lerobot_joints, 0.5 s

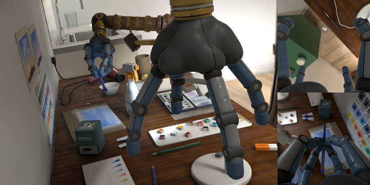R joints -1 26 20 74 43 -97 47, 774 -160 190, 21 75 -63, 61 -60 -52, 8, tips 0 -14 177, 14 2 177, 2 14 177, -14 -2 176. L joints 2 62 69 72 -56 -99 23, 680 661 288, 0 0 -100, 0 -100 0, 195, tips 0 110 179, 110 0 179, 0 -110 179, -110 0 179. Torso joints 502. Base. Camera 848 1082 526, -17 -93 -34, -97 22 -12
{"right_j1.pos": -1.2, "right_j2.pos": 26.3, "right_j3.pos": 19.9, "right_j4.pos": 74.3, "right_j5.pos": 43.2, "right_j6.pos": -97.3, "right_j7.pos": 47.2, "right_grip.pos": 4, "right_thumb_x.pos": 0.0, "right_thumb_y.pos": -13.8, "right_thumb_z.pos": 176.8, "right_index_x.pos": 14.0, "right_index_y.pos": 1.8, "right_index_z.pos": 177.0, "right_middle_x.pos": 1.6, "right_middle_y.pos": 13.8, "right_middle_z.pos": 177.3, "right_ring_x.pos": -13.5, "right_ring_y.pos": -2.3, "right_ring_z.pos": 176.5, "left_j1.pos": 2.3, "left_j2.pos": 61.9, "left_j3.pos": 69.0, "left_j4.pos": 72.4, "left_j5.pos": -56.4, "left_j6.pos": -99.0, "left_j7.pos": 23.3, "left_grip.pos": 100, "left_thumb_x.pos": 0.0, "left_thumb_y.pos": 109.7, "left_thumb_z.pos": 178.8, "left_index_x.pos": 109.8, "left_index_y.pos": 0.0, "left_index_z.pos": 178.8, "left_middle_x.pos": 0.0, "left_middle_y.pos": -109.8, "left_middle_z.pos": 178.8, "left_ring_x.pos": -109.8, "left_ring_y.pos": 0.0, "left_ring_z.pos": 178.8, "t1.pos": 501.8, "forward.pos": 0.0, "left.pos": 0.0, "turn_left.pos": 0.0}

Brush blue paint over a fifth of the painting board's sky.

{"right_j1.pos": -0.1, "right_j2.pos": 31.7, "right_j3.pos": 18.9, "right_j4.pos": 59.0, "right_j5.pos": 40.6, "right_j6.pos": -89.3, "right_j7.pos": 41.0, "right_grip.pos": 0, "right_thumb_x.pos": 4.0, "right_thumb_y.pos": 4.0, "right_thumb_z.pos": 164.8, "right_index_x.pos": -10.8, "right_index_y.pos": -13.5, "right_index_z.pos": 158.2, "right_middle_x.pos": -14.4, "right_middle_y.pos": -11.1, "right_middle_z.pos": 160.3, "right_ring_x.pos": 6.7, "right_ring_y.pos": 14.2, "right_ring_z.pos": 163.3, "left_j1.pos": 2.3, "left_j2.pos": 61.9, "left_j3.pos": 69.0, "left_j4.pos": 72.6, "left_j5.pos": -56.4, "left_j6.pos": -99.1, "left_j7.pos": 23.2, "left_grip.pos": 100, "left_thumb_x.pos": 0.0, "left_thumb_y.pos": 109.7, "left_thumb_z.pos": 178.8, "left_index_x.pos": 109.8, "left_index_y.pos": 0.0, "left_index_z.pos": 178.8, "left_middle_x.pos": 0.0, "left_middle_y.pos": -109.8, "left_middle_z.pos": 178.8, "left_ring_x.pos": -109.8, "left_ring_y.pos": 0.0, "left_ring_z.pos": 178.8, "t1.pos": 501.8, "forward.pos": 0.0, "left.pos": -0.1, "turn_left.pos": 0.0}
